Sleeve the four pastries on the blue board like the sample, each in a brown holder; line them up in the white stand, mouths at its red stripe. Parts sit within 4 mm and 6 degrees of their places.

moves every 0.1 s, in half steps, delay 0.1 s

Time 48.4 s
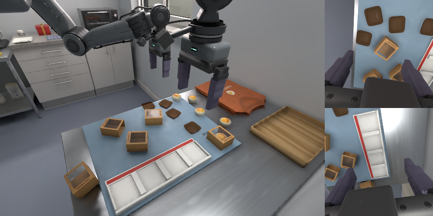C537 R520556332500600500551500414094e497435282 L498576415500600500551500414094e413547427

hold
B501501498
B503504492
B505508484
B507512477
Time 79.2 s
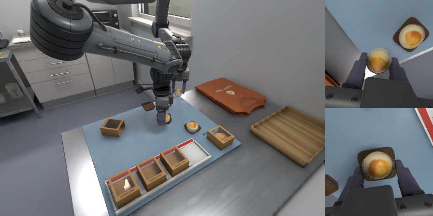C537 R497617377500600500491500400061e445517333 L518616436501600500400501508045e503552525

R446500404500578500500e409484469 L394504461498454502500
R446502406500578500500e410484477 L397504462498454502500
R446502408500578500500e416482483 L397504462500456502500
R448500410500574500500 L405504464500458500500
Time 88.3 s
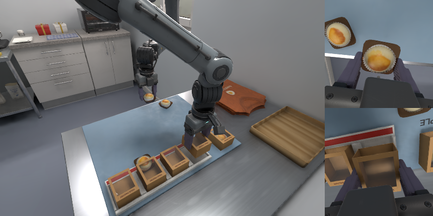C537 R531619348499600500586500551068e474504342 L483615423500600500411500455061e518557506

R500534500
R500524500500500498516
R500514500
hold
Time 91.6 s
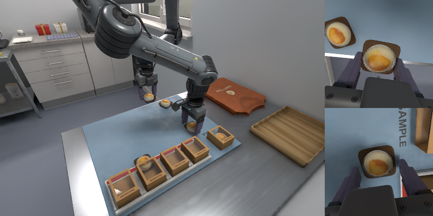C537 R533629380500600500554500416074e472524355 L483615423500600500411500455061e518557506

R500508500
R500504500500500500500
hold
hold
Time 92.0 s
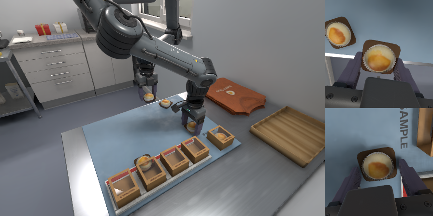C537 R533630380500600500554500416069e473525356 L483615423500600500411500455061e518557506

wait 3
R500500500500500500497
hold
hold
R500476500 L524500496500496500500
R496452498500504500500e496478474 L551500488500492500500
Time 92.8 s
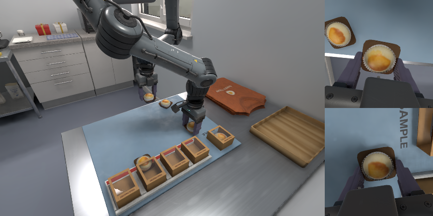C537 R532630380500600500554500416061e472524355 L483615423500600500411500455061e518557506

R481438486500522500500 L581500479500488500500
R458440475500542500500 L598500476500484500500
R431462464500564500500 L606500473500484500500
R416484455500582502500 L610498473500484498500
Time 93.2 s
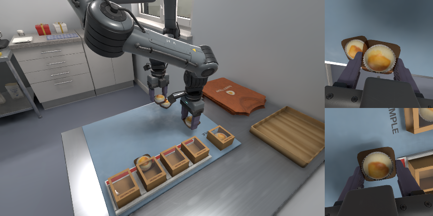C537 R526617376501600500534499406061e462522344 L502615419499600500416500446061e512557508

R408496451502588502500 L612498473500484498500
R410496451500588500500e406498454 L612498473500484498500
R410496451500588500500e412484455 L610500473500482500500
R418494453500584500500e411486467 L606498473500484498500
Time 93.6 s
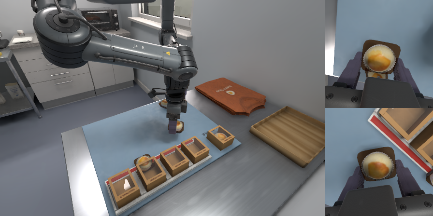C537 R506615366500600500469500405061e441522335 L526615413500600500423500436061e508559500

R433496463500568500500e424494482 L587498479500488498500
R450500476500548500500 L563500487500490498500
R475500488500526500500 L532500493
L510498497
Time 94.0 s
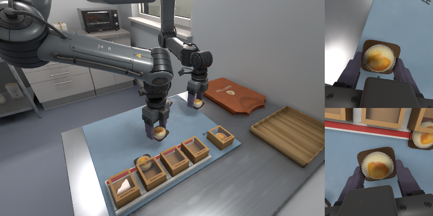C537 R494615359500600500432500427061e430521332 L542615409500600500429500430061e509559493

L502498500
R500500500
B500499499
B503494490
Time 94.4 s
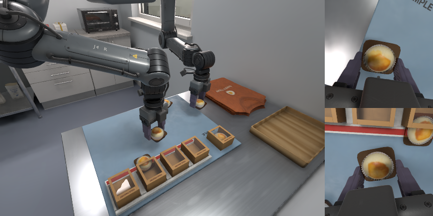C537 R493615358500600500429500430061e429521332 L544615409500600500429500429061e510559493

B507484473
B511473456
B513466445
B514464441
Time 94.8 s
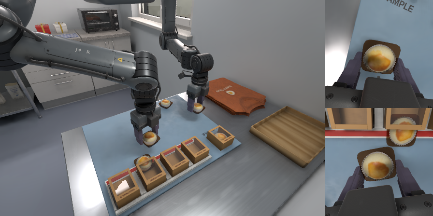C537 R483615350500600500424500435061e417521328 L538615397500600500424500435061e510559483

R500500502 B513467446
B510474457
B506485474
hold
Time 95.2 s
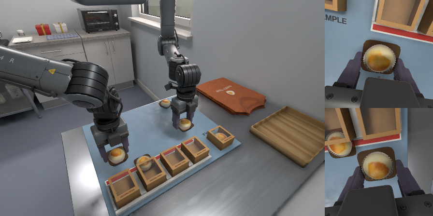C537 R457614332500600500414500449061e388521322 L519615368500600500414500449061e507559458

L506500506
hold
hold
hold
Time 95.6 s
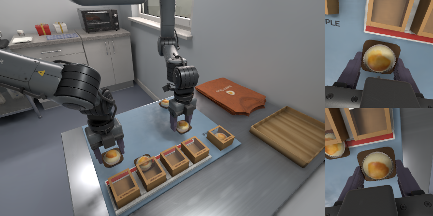C537 R457615333500600500414500449061e388521323 L519615369500600500414500449061e507559458

hold
hold
hold
hold
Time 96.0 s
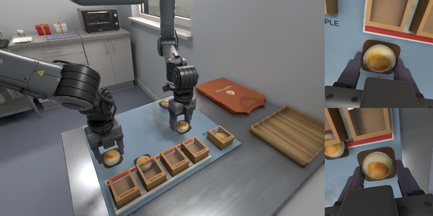C537 R457615332500600500414500449061e388521323 L519615369500600500414500449061e507559458

hold
R502514499 L500514500
R501530497 L502530499
R502538499 L501538497
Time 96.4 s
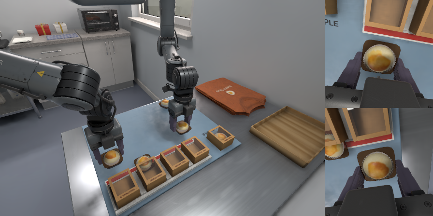C537 R457617332500600500414500449061e389523323 L519617368500600500414500449061e507559458

R503540497 L501540497
R506540492500498500500 L504538492500498500500
R509536488 L507536489
R514522480 L512522479
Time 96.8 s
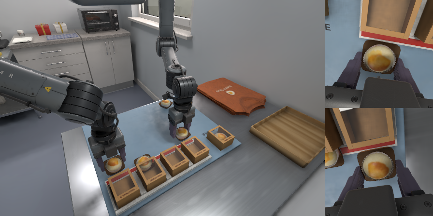C537 R458626331500600500414500449061e392526325 L519626367500600501414500449061e505559455

R516510473 L514510474
R517502471 L516502473498500501500
R513500476 L514500478
R508500487 L507500485
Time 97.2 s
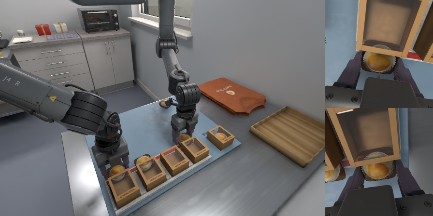C537 R462628325500600500414500449061e395526325 L523628362500600500414500449061e505559449

R506502492500500500513 L506502492500500500513
R504502494 L505502496
hold
hold
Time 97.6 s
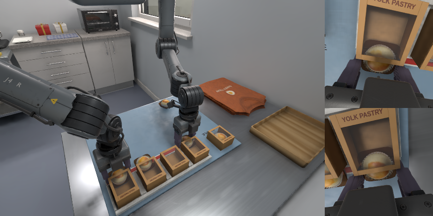C537 R463628324500600500414500449063e396526325 L524629360500600500414500449061e506559448

L499500498
hold
hold
hold
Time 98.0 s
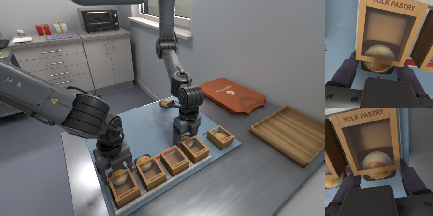C537 R463628324500600500414500449074e396526325 L524629360500600500414500449074e506559448

hold
R499476498 L501476502
R502450499500496500500 L499454509500504500500
R510440505500478500500e499470479 L489454542500522500500
R520442514500456500520 L478466584500540500500
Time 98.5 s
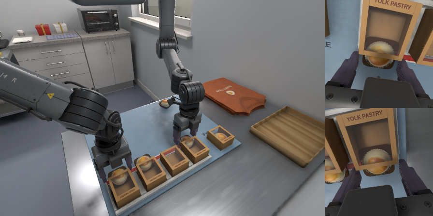C537 R463621324500600500416500446074e395522322 L523622361500600499413499452074e506559453

R528462524500434500500 L473482611502550499500
R535484528499418503500 L471492618502556499500
R538494525489412506500 L471496618500558500500
R540494522479414507500 L472498620500558500500
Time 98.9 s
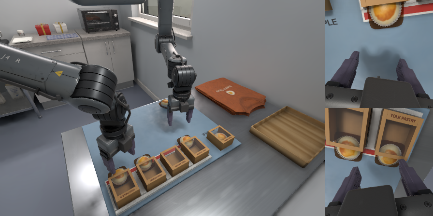C537 R470614328499600498456498410084e404519320 L517618385500600500401500489074e502556478

R536494519466418506500e557488499 L470498621500558500500
R537492515456424502500e549488500 L470498621501558502500
R538490512452428496500e532490500 L471498616501556502500
R538490512452432489500e517486494 L472496609500552500500
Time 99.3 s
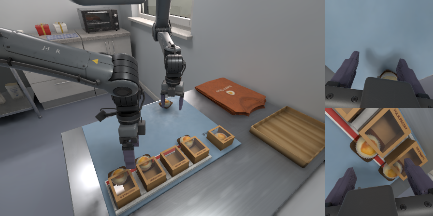C537 R477613332503597475509475404094e412517320 L512618408500600500404500527074e499548497

R531492510461446486500e511474488 L477496586500542500500
R523492507475462488500e514466485 L485498560500530500500
R511494500487480492500 L491500529500516500500
hold
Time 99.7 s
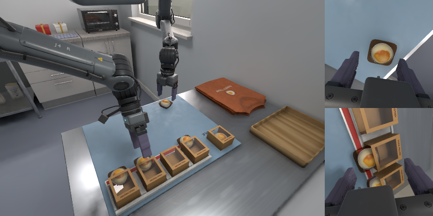C537 R484611334527584453543446427094e417511317 L507617429500600499419500558074e507535515

hold
hold
R500522500 L504514505
R501544497500502500500 L508530510
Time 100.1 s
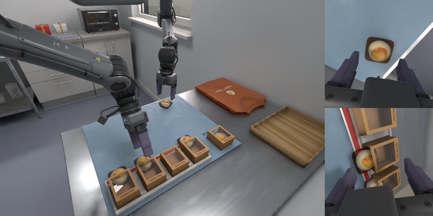C537 R484611334528584453543445428094e417511318 L506617429500600499419500559074e507535515

R503550497 L508536512
R506542492 L507536508502502499500
R507526485 L504536505
R510510482 L501532502500500500500
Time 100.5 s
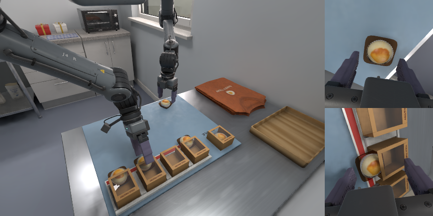C537 R485621333528584453542445428094e421513320 L508625431500600500419500559074e511536514

R512502479 L500522500
R513500476e510490499 L501514502500500500485
R516498473 L500508500
R519498468 L500504500
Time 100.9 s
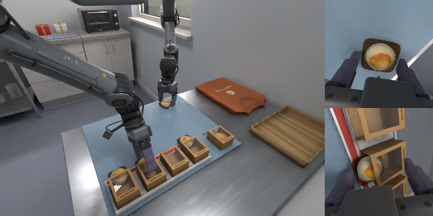C537 R488622328528584453542445428094e422512319 L508630432500600500419500559074e512537513

R519500468 L500502500
R516500473
R512500481
R508500487
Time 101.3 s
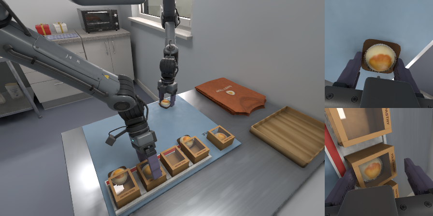C537 R491622321528584453542445428094e423511319 L508630431500600500419500559062e512537513

L500500500500500500497
hold
hold
R491484516 L500476500
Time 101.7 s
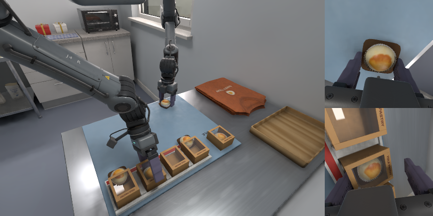C537 R492622320528584453542445428094e423511319 L508630431500600500419500559061e512537513

R478466533503500501500e484490491 L501452496500498500500
R463456545508500506500e471486485 L495442474500488500500
R449456543517500511500e455486482 L491444444500476500500
R425478516541500526500e444476479 L489464413500462500500
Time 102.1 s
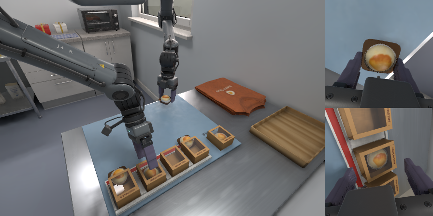C537 R485613329525588459545452424094e417508316 L507618426500600500414500551061e505538512

R405502489562500538500 L486488393500454500500
R393508467559500535500 L487500384500450500500
R391508462543500525500 L486500386500450500500
R408508468524500513500 L483500390500450500500
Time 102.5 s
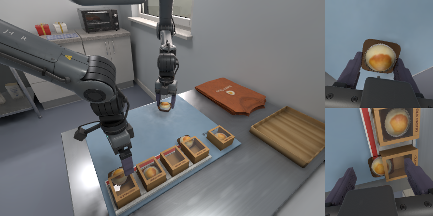C537 R463614324502600497551496414094e402502312 L504617401500600500401500517061e506551491

R436506476 L485500389500450500500
R470502487 L486500388500450500500
R492502496 L486500388498450501500
L486498388498450501500
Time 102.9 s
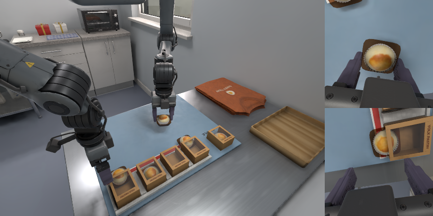C537 R454615321501600500551500414094e395501312 L501617380500600501401500483061e507557473

R500500500 L486498393500452500500
Re508494497 L489498413500462500500
L493498439500472500500
L496500470
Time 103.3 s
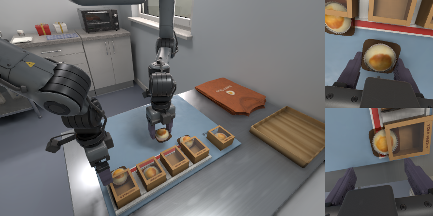C537 R454615321501600500551499414094e396500311 L499617357500600501413500450061e506559447

L497500491497496499500
hold
hold
hold
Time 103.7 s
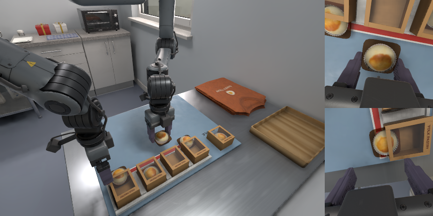C537 R454615321501600500551500414094e396500311 L498617356500600500414500448061e506559446

hold
L503514501
L502528499
L501534497
L501534497
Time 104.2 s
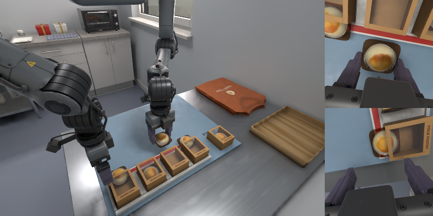C537 R454615321501600500551500414094e396500311 L498621356500600500414500449061e505559446

L506532492500502500500
L510528486
L514516478
L514506474
